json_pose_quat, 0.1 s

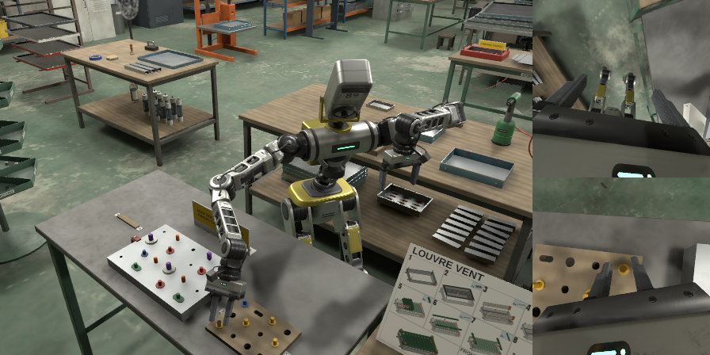R 522 -614 45, 44 -38 -82, -65 -76 0, 34. L 402 34 312, 0 0 -100, 0 -100 0, 110. Base. Camera 1430 -791 1051, -82 29 -50, 34 94 0
{"right": {"position": [0.522, -0.614, 0.045], "rotation": [0.105, 0.894, -0.331, 0.283], "gripper": 0.034}, "left": {"position": [0.402, 0.034, 0.312], "rotation": [0.000, 1.000, 0.000, 0.001], "gripper": 0.110}, "base": [0.000, 0.000, 0.000]}

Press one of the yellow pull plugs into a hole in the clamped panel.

{"right": {"position": [0.521, -0.614, 0.035], "rotation": [0.105, 0.894, -0.331, 0.284]}}
